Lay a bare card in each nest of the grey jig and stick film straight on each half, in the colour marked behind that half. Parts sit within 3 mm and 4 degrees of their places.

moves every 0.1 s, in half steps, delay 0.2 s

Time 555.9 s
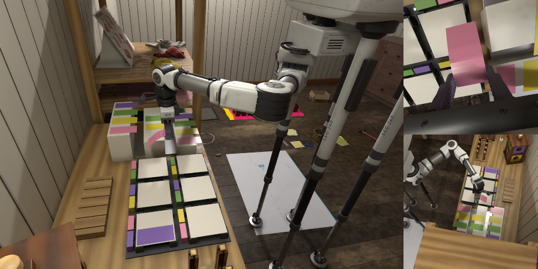C534 R474633438501600500481500598050e548569389

R512520390e550516479
R514522389e548508483
R512522390e542510485
R512524390e537512488
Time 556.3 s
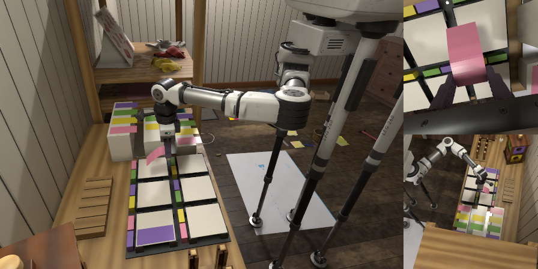C534 R477637413500600500481500598050e562572383

R512522390e534512490
R513524392e530512492
R511524393e522514494
R509526398
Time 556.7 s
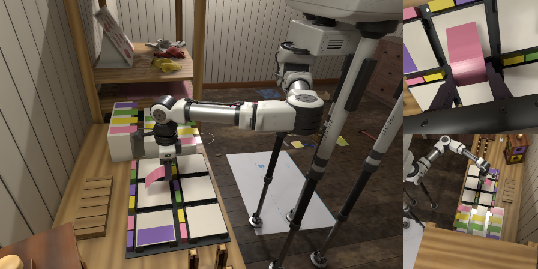C534 R479642394501600500481500598050e567574381

R511528405
R509526426
R506522446
R503512473
